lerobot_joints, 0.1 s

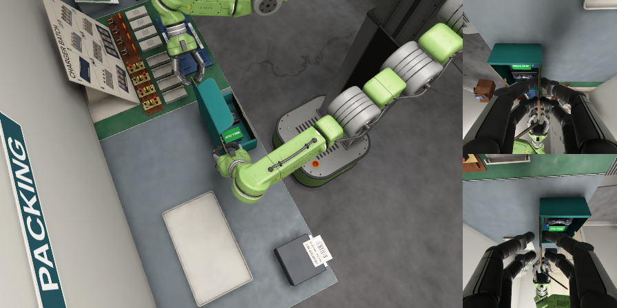R joints 19 30 22 52 94 -135 -131, 627 -212 991, 12 66 -74, -99 12 -5, 15, tips 18 -16 146, 18 15 145, -18 15 146, -18 -15 146. L joints 4 46 19 25 81 -119 -149, 658 72 979, -7 -66 -75, 99 -12 1, 0, tips 18 6 146, 18 -7 146, -18 -7 146, -18 6 146. Torso joints 777. Base. Camera 804 392 1886, -17 -32 -93, -87 50 -2
{"right_j1.pos": 19.3, "right_j2.pos": 30.1, "right_j3.pos": 21.7, "right_j4.pos": 52.1, "right_j5.pos": 93.9, "right_j6.pos": -135.0, "right_j7.pos": -130.9, "right_grip.pos": 12, "right_thumb_x.pos": 18.5, "right_thumb_y.pos": -15.6, "right_thumb_z.pos": 145.8, "right_index_x.pos": 18.4, "right_index_y.pos": 15.2, "right_index_z.pos": 145.5, "right_middle_x.pos": -18.4, "right_middle_y.pos": 15.1, "right_middle_z.pos": 145.5, "right_ring_x.pos": -18.4, "right_ring_y.pos": -14.7, "right_ring_z.pos": 145.7, "left_j1.pos": 3.9, "left_j2.pos": 45.6, "left_j3.pos": 19.4, "left_j4.pos": 24.8, "left_j5.pos": 81.4, "left_j6.pos": -118.5, "left_j7.pos": -148.9, "left_grip.pos": 0, "left_thumb_x.pos": 18.4, "left_thumb_y.pos": 6.0, "left_thumb_z.pos": 145.8, "left_index_x.pos": 18.4, "left_index_y.pos": -7.1, "left_index_z.pos": 146.1, "left_middle_x.pos": -18.4, "left_middle_y.pos": -7.1, "left_middle_z.pos": 146.1, "left_ring_x.pos": -18.4, "left_ring_y.pos": 5.9, "left_ring_z.pos": 146.4, "t1.pos": 777.0, "forward.pos": 0.0, "left.pos": 0.0, "turn_left.pos": 0.0}

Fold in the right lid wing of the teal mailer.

{"right_j1.pos": 18.1, "right_j2.pos": 29.3, "right_j3.pos": 20.3, "right_j4.pos": 53.5, "right_j5.pos": 91.6, "right_j6.pos": -131.6, "right_j7.pos": -133.5, "right_grip.pos": 7, "right_thumb_x.pos": 18.5, "right_thumb_y.pos": -13.0, "right_thumb_z.pos": 147.1, "right_index_x.pos": 18.4, "right_index_y.pos": 12.7, "right_index_z.pos": 146.7, "right_middle_x.pos": -18.4, "right_middle_y.pos": 13.1, "right_middle_z.pos": 146.8, "right_ring_x.pos": -18.4, "right_ring_y.pos": -12.3, "right_ring_z.pos": 147.0, "left_j1.pos": 3.9, "left_j2.pos": 45.4, "left_j3.pos": 19.5, "left_j4.pos": 24.9, "left_j5.pos": 81.5, "left_j6.pos": -118.6, "left_j7.pos": -148.8, "left_grip.pos": 0, "left_thumb_x.pos": 18.4, "left_thumb_y.pos": -5.7, "left_thumb_z.pos": 139.6, "left_index_x.pos": 18.4, "left_index_y.pos": 11.4, "left_index_z.pos": 136.6, "left_middle_x.pos": -18.4, "left_middle_y.pos": 12.4, "left_middle_z.pos": 135.6, "left_ring_x.pos": -18.4, "left_ring_y.pos": -12.6, "left_ring_z.pos": 136.8, "t1.pos": 777.0, "forward.pos": 0.0, "left.pos": -0.1, "turn_left.pos": 0.0}
